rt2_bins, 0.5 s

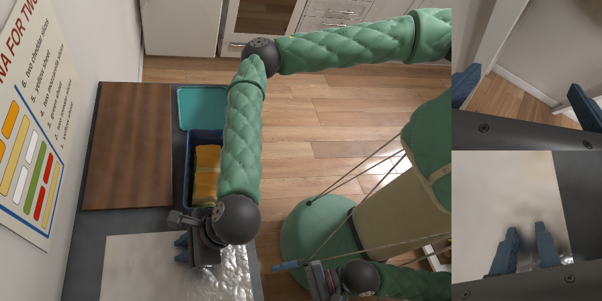R 831 145 896, 46 0 -89, -1 -100 0, 22. L 559 243 735, 90 0 -44, 17 -93 34, 110. Camera 847 303 1559, -19 -52 -83, -98 13 15

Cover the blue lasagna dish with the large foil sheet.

0 128 128 128 128 127 128 223 128 128 128 128 128 128 0
